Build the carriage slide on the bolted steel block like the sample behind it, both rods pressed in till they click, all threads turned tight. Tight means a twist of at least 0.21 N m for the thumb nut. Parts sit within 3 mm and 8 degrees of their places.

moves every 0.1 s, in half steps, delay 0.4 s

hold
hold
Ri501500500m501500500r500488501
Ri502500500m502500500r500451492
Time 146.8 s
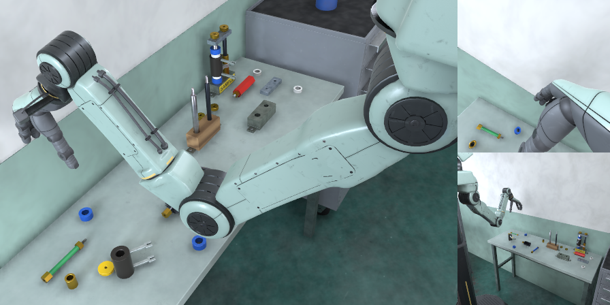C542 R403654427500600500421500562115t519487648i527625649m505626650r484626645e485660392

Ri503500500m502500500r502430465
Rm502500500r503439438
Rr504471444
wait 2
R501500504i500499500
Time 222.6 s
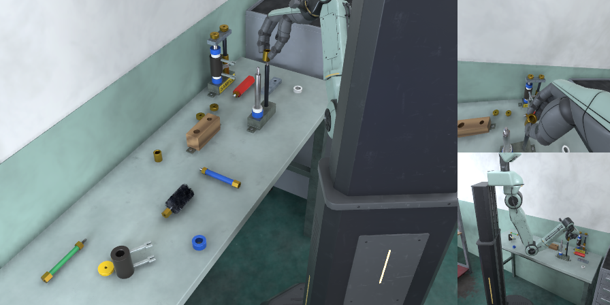C542 R521681563463591480453500588016t520539648i531574650m509573650r486552568e565684481

R500578500t501512497
R501588502m500495498
R501590502t500511497i499494498
R503586501
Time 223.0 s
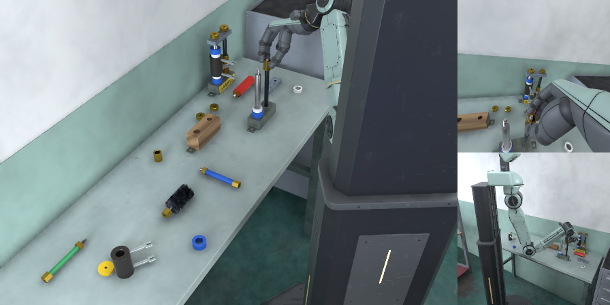C542 R522690563463591480453500588016t520539648i531574650m508573650r486552568e565685477

R503578501
R502562499
R501542502
R501520502
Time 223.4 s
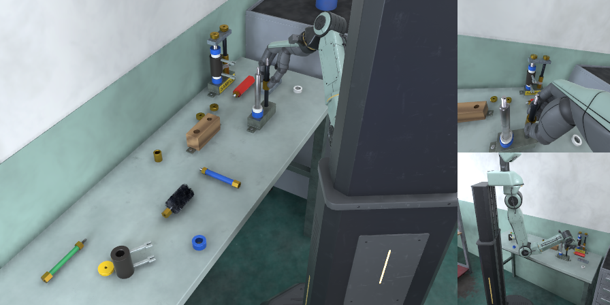C542 R522709563463591480453500588016t521539648i531574650m508573650r486552568e565687469

hold
hold
Rt500508498i499496499m500496499
Rt500503499i500499499m500499499
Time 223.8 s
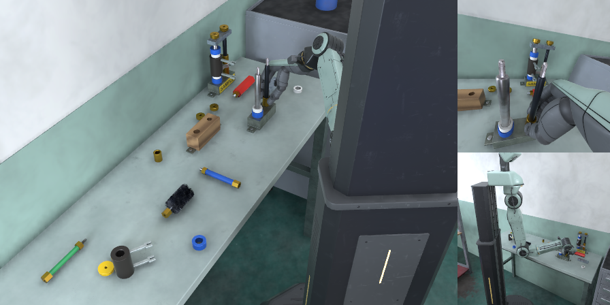C542 R522723563463591480453500588016t521539648i531574650m508573650r486552568e565688465

Rt500499500i500501500m500501500
hold
R500502500t500499500i500501500m500501500
Ri500501500m500502500
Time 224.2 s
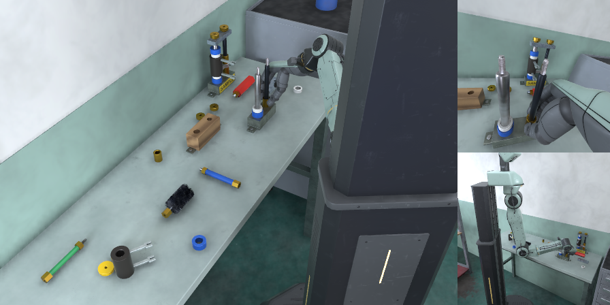C542 R522723563463591480453500588016t521539648i531574650m508573650r486552568e565688465

Rt500497500i500503500m500504500
Rt499493500i500506500m500508500r500499503
Rt499492500i500507500m500508500r500499506
Ri500505500r500499506
Rr501499506
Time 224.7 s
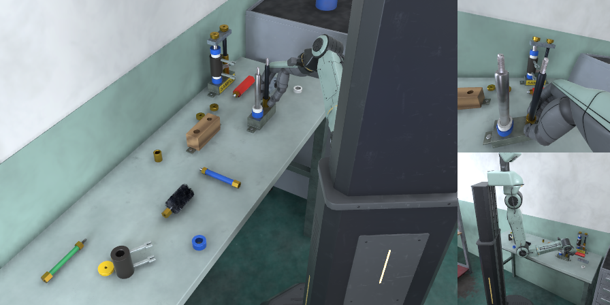C542 R522723563463591480453500588020t521537649i531576650m508574649r486552568e566688465

Rr501499505
R503496501r501498505
R510476504
R519452510r500499502
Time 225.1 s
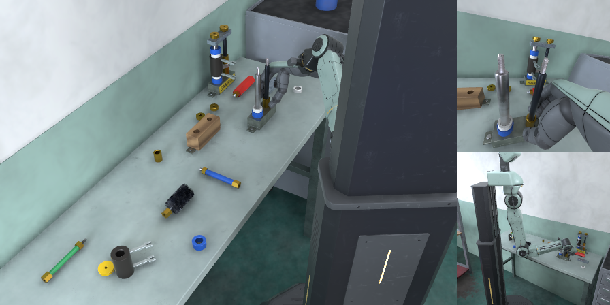C542 R522723563463591480453500588035t520529649i531583650m508583649r486551573e566688465

R526434516
R527428515t500498500i499502500m500502500
R511432506499492498500t500494500i499506500m500506500
R490438496500482496500t500491500i500509500m500509500
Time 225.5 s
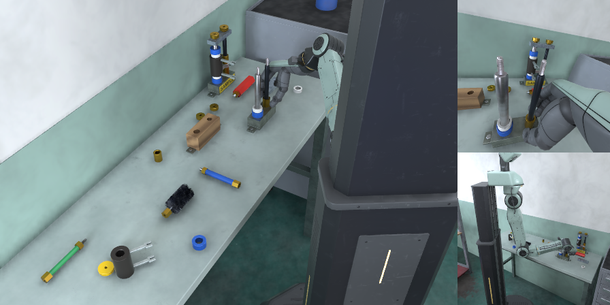C542 R523721563463591480453500588036t520528649i531584650m508584649r487549579e566687466

R467436483504474494500t500490500i500510500m500510500
R452434472506468493500
R443438460505464491500i500503500
R441446450505464491500
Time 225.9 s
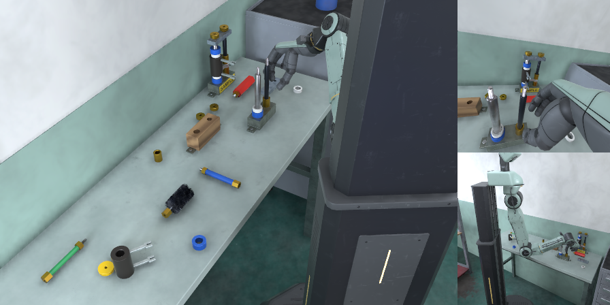C542 R527706566463591480451500587040t520527649i530586650m508586649r487548580e566686472

R439458438506464493500
R437472428505464496500
R436486420506464498500
R436494414506464498500
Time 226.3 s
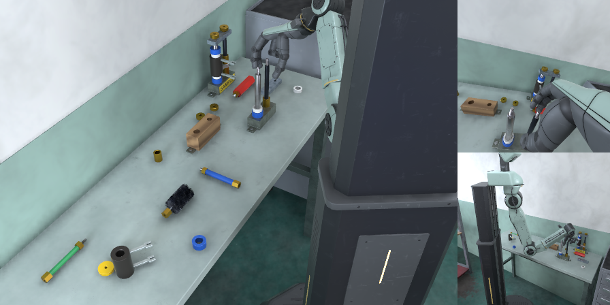C542 R519693560474594477433500574059t520517649i531596650m508596649r487548580e564684480

R436502409506464498500
R437508407504466499500
R440512408504468499500
R440514408504468499500
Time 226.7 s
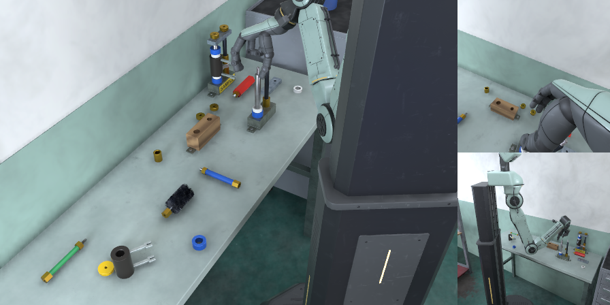C542 R506686544485596476416500554060t520517649i531596650m508596649r487548580e559684480

R440516408504468500500
R442518407504468500500
R442518407504468500500
R442520407503470501500
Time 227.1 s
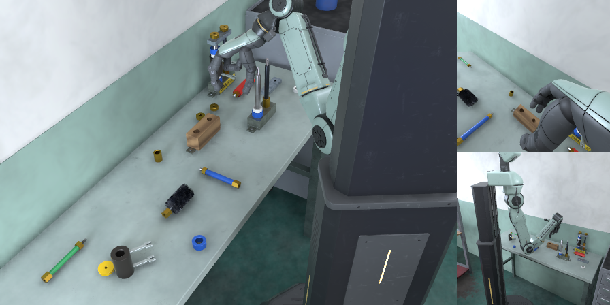C542 R494687527492597478406500533060t520517649i531596650m508596649r487548580e556686472

R443522406503470503500
R443520406503470503500
R443520406503470503500
R442522407503470503500
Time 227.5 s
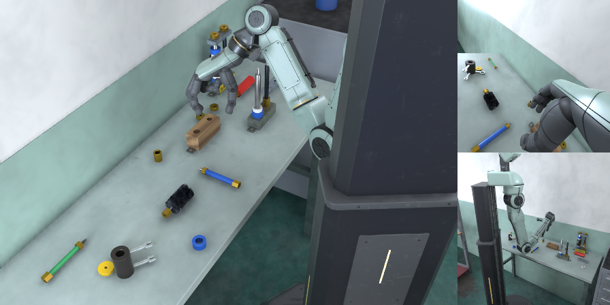C542 R480691504500598482400501506060t520517649i531596650m508596649r487548580e555687466

R442522409505470502500
R442522407503470503500
R443522406503470503500
R444522408504470505500
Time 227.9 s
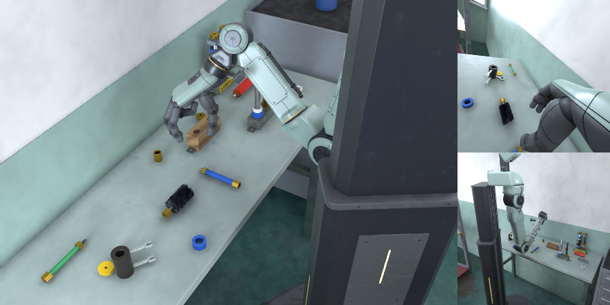C542 R468695484503599485401500483060t520517649i531596650m508596649r487548580e553687461

R443522406504468505500
R443522406502468506500
R443524406502470506500
R443524406502470506500
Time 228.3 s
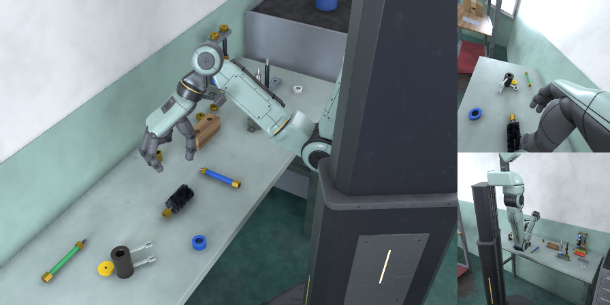C542 R457699466505599490407501463060t520517649i531596650m508596649r487548580e547686459

R444524408502468506500
R445522410502468506500
R449522415502470506500
R455520423502474506500
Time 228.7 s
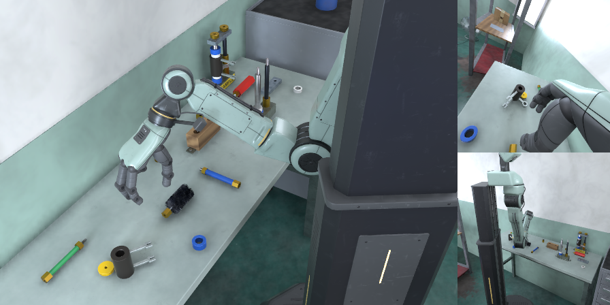C542 R445703446505600495418501442060t520517649i531596650m508596649r487548580e538684456

R466516440502480506500
R477512459500484504500
R488508481
R496502495
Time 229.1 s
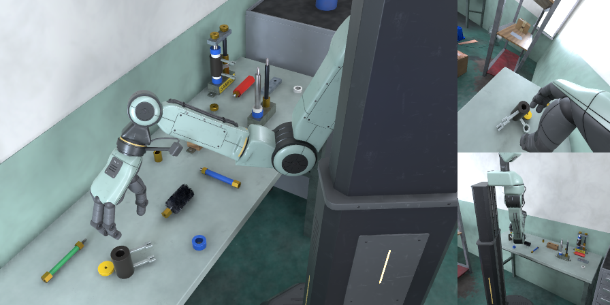C542 R431709424503600499437501423060t520517649i531596650m508596649r487548580e526680452

hold
hold
hold
R505514496
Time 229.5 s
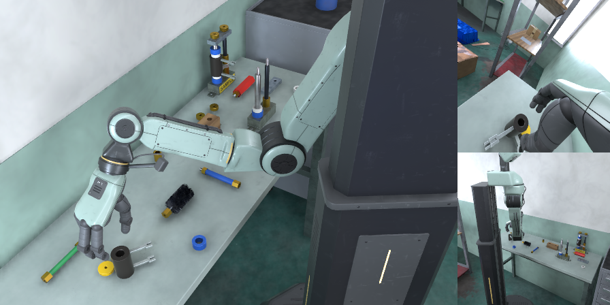C542 R426711415500600500446500416060t520517649i531596650m508596649r487548580e520677449

R508530493
R510538492
R510536492t500503500i500498500m500499500
R506532493t500506500i500495500m500496500
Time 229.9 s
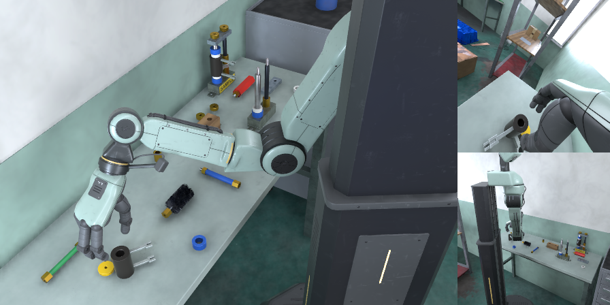C542 R426711415500600500446500416060t520517649i531596650m508596649r487548580e520678449

R503522497
R500510500t500504500i500495500m500496500
Rt500503500i500496500m500496500
Rt499500500i500499500m500500501
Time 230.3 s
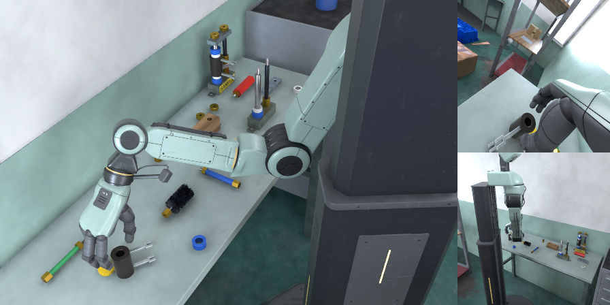C542 R428719413500600500446500416059t520517649i531595650m508596649r487548580e524679448

Rt500504500i500499500m500499500r500500499
R500500500t500510498i500497499m500497499r500500497
R500502500t501519496i499492498m499492497r500500496
Rt502529492i499487497m499488496
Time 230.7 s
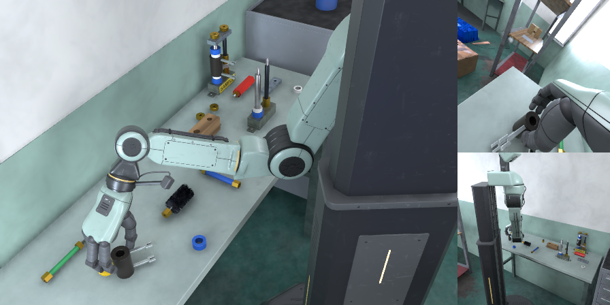C542 R428722413500600500446500416048t520522649i531589650m508591649r487548580e524679448

Rt502525493m500490497r500500497
Rt503526492i499485497m500488497r500500497
Rt503526493i498484497r500500497
Rr500500497
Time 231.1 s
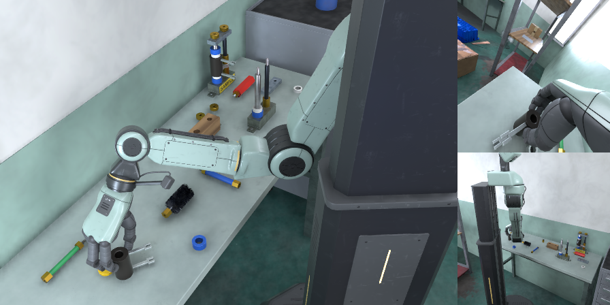C542 R428722413500600500446500416036t520530647i530585649m508586648r487548576e524679448

R502498499t503527492r500501497
R502488499t502521494i499488497m500492498r500501497
R502476499t502519495i499488498r500501497
R499466498t503522494i499487497m500490497r500501498
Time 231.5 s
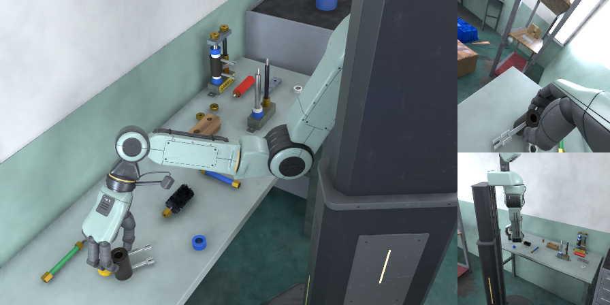C542 R428722413500600499446499416034t519531647i531584649m508584648r487548573e524679448

R500468500t503526492i498485496m499489496
R500476500t503527492i498484496m499488496r499502499
Rt503529491i498482496m499486496
R500492500
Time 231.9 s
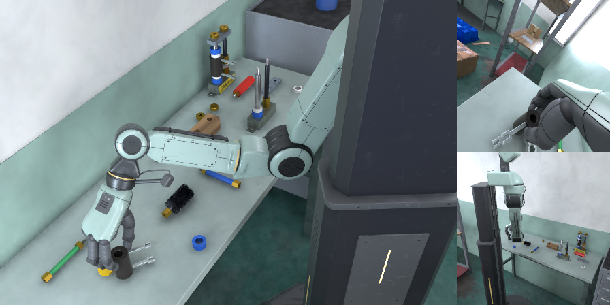C542 R428721413500600500446500416034t519531648i531585650m508584649r487549569e524679448

hold
hold
R501488502e500492500
R500476500e500480500
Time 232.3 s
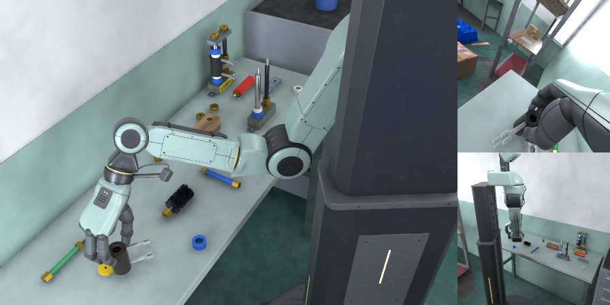C542 R428716413500600500446500416034t520531648i531584650m507583649r486552568e523679448

R500462500e499466498
R502450499e499460498
R502442499e497458499
R502448499e497458499
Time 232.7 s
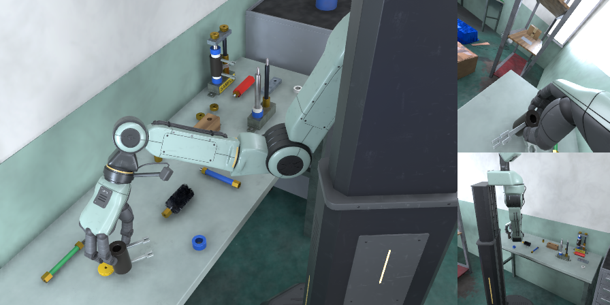C542 R428715413500600499446500416034t520530648i531584650m507583649r486552568e523678448

R501454502502500499500e499458498
R501458502e500460500
R500456500e500460500
R502456499e500460500
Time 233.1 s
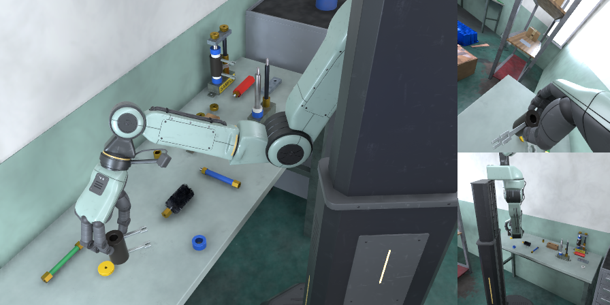C542 R428705413500600499446499416034t520530648i531584650m507583649r486552568e523670448

R502454499e500460500
R502456499e500460500
R500456500e500460500
R501458502e500460500
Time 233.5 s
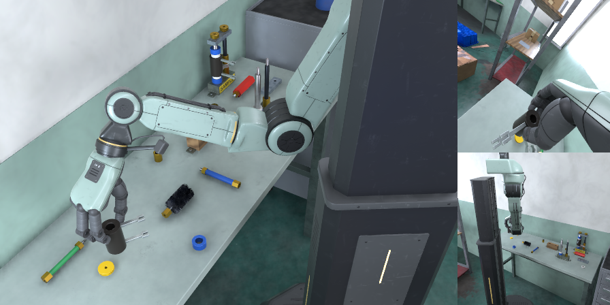C542 R428696413500600500446500416034t520530648i531584650m507583649r486552568e523661448

R501460502e503460501
R502466499e504460500
R502478499e504476500
hold
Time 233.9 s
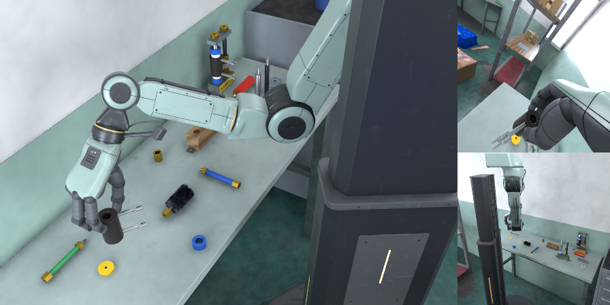C542 R428687413500600500446500416034t520530648i531584650m507583649r486552568e523653448

hold
hold
hold
hold
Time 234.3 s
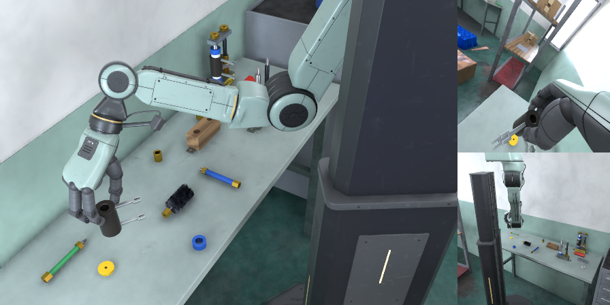C542 R428682413500600500446500416034t520530648i531584650m507583649r486552568e523645448

R514490520500504500500
R528488543500510500500
R541486565500514500500
R551484579500516500500
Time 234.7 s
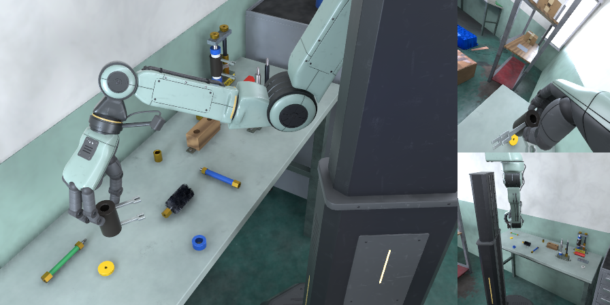C542 R428682413500600500446500416034t520530648i531584650m507583649r486552568e523645448

R555482584500516500500
R555482586500518500500
R554482586502518499500
R554482588501518497500
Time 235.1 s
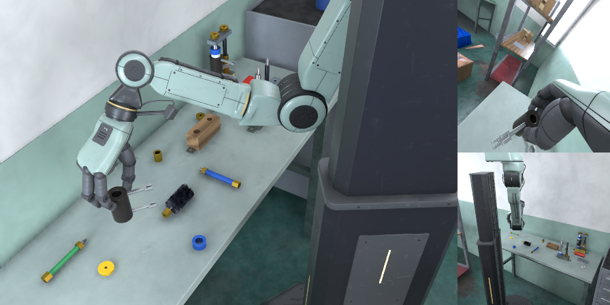C542 R433681421500600500441500420034t520530648i531584650m507583649r486552568e530648451

R554480588501518497500
R556480587502518499500
R556480587502518499500
R556482587501518497500
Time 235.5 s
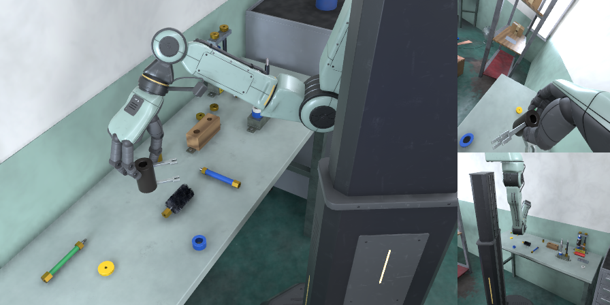C542 R446678443499600500429499429034t520530648i531584650m507583649r486552568e542652455

R554482588501518497500
R554482588501518497500
R554482588501518497500
R554482588502518499500
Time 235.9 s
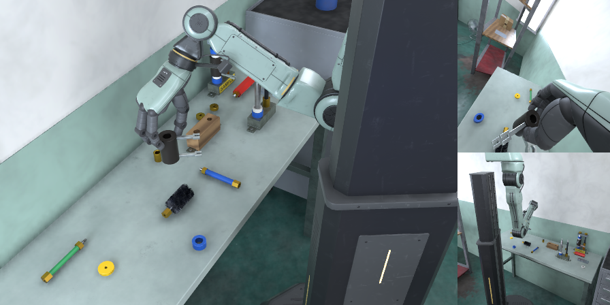C542 R458674462499600499420499440034t520530648i531584650m507583649r486552568e552653457

R554480588502518499500
R554480588501518497500
R554482588501518497500
R554482588501518497500i497482495m501487495
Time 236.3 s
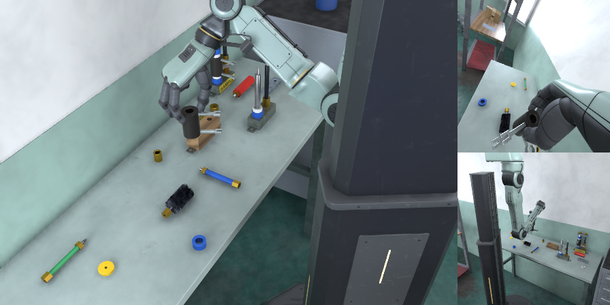C542 R468672479499600499413499450034t520530648i531584650m507583649r486552568e557654458

R555482590501520497500
R555482590501520497500
R554484588501518497500
R554484588504518499500
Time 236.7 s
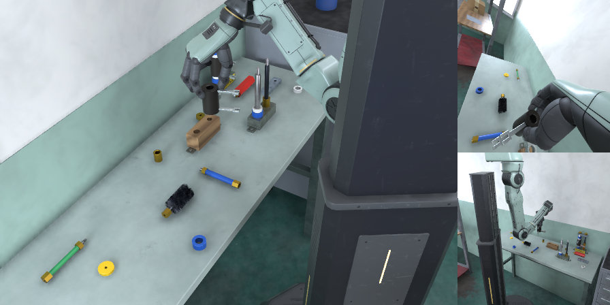C542 R482668501499600499407498464034t520530648i531584650m507583649r486552568e558654460

R555486590502518499500
R555486590501518497500
R554488588501518497500
R553492584501518497500
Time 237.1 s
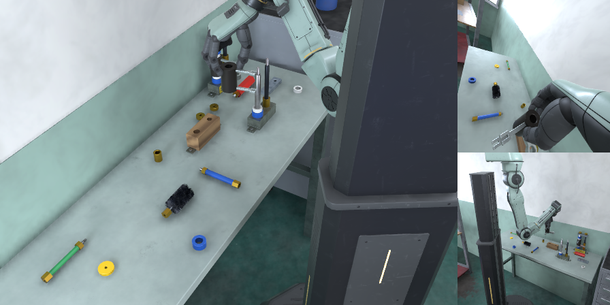C542 R494665520499600499402499478034t520530648i530584650m509583649r486552568e558653467

R546500572501514497500
R535508557502512499500
R520518535502508499500
R508522516
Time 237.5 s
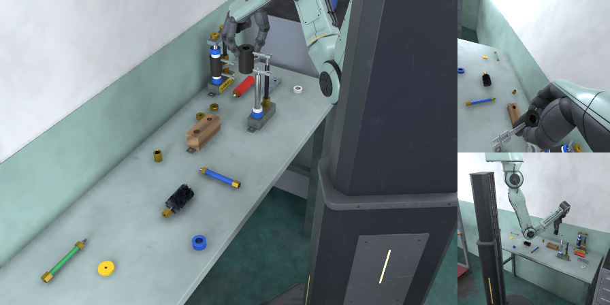C542 R506663539499600499400499492034t520530648i530584650m509583649r486552568e558651476

R501514504
hold
hold
hold
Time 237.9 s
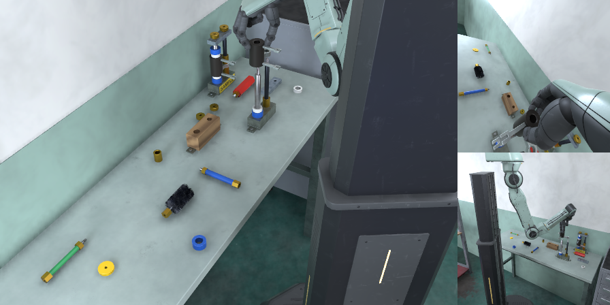C542 R512667550499600499400499500034t520530648i530584650m509583649r486552568e560650482

hold
R503514501500498500500
R505534502501494497500
R505536502
R501528502
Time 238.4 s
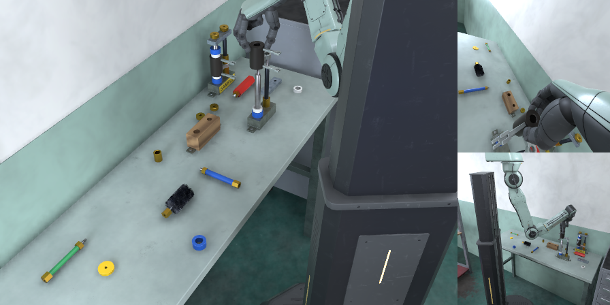C542 R512668551500600500400500500034t520530648i530584650m509583649r486552568e560650481

R499534498
R501544497
R502562499
R500576500
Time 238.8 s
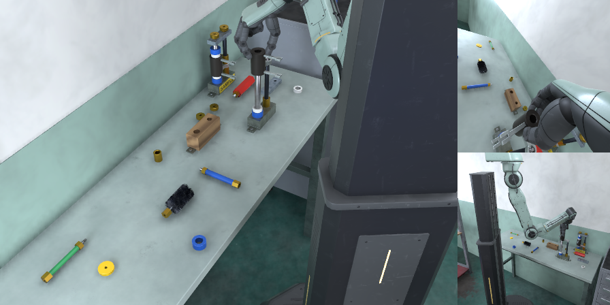C542 R513675551501600500400501497034t520530648i530584650m509583649r486552568e560650480

R500582500
R500578500
R500560500
R500540500
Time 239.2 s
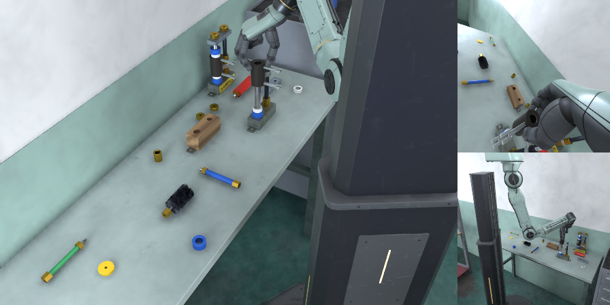C542 R513683551501600500400501497034t520530648i530584650m509583649r486552568e561651477

R500518500
hold
hold
R500502500500500500500t501523494i499487496m499491497
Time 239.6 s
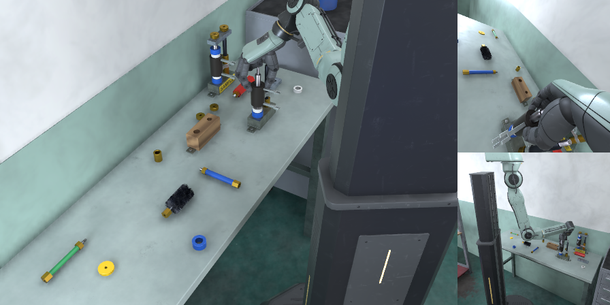C542 R513703551501600500400501497034t521530648i530584650m509582649r486552568e561652474

Rt500508498i500495499m500497499
Rt500499500i500501500m500501500
hold
Ri499501500m500501500
